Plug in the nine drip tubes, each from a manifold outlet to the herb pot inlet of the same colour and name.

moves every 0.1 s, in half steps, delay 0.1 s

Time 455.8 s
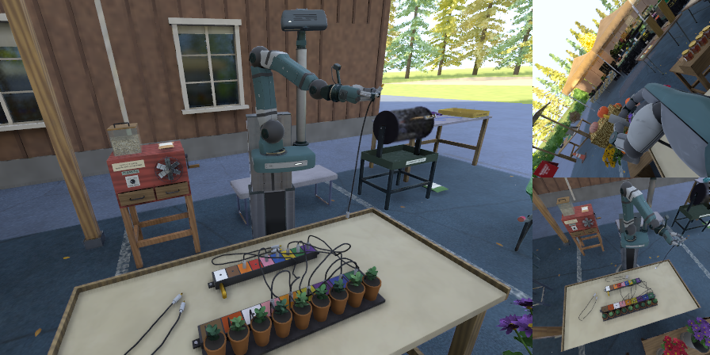C522 R596523484599503483483520403002t518534606i519557608m506546562e493485580

R474472456500512500500
R464470452500514500500
R457470449500516500500
R446468445498518500500
R435470438500520500500
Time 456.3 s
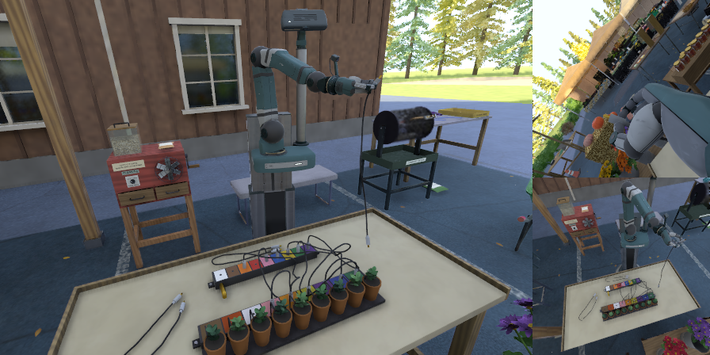C522 R588515472596503472472520406002t518534606i519557608m506546562e494485581

R423470434500524500500t502512494i502489493
R411468432500526500500t502514493i502487492
R398470429500528500500t502516491i502485490
R384470428500532500500t503518489i502483488
R371474432500534500500t503520488i502481487
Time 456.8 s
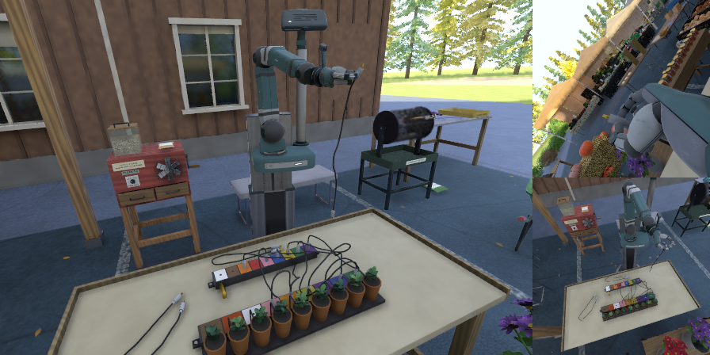C522 R566507454588503452453520414002t518534606i520557608m506546562e497485582

R359476440500534500500t503522486i503480485
R349480450500536500500
R343484459500536500500
R335492470500538500500
R331496477500538500500
